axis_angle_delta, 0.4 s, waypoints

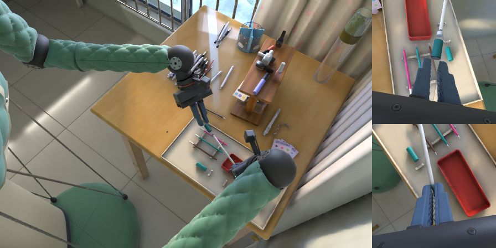R 654 -108 911, -11 39 -91, 97 26 0, 5. L 606 75 904, 18 -68 -71, -97 -25 0, 11. Base. Camera 417 -333 1682, 15 46 -87, 96 -28 2

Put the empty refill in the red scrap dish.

right position: 8.6 -3.5 -8.0; rotation: 0.12 -0.85 0.52 18.5; gripper: 0.4
left position: -0.1 0.1 0.0; rotation: -0.99 -0.10 0.07 0.1; gripper: 0.0
base: 0.0 0.0 0.0
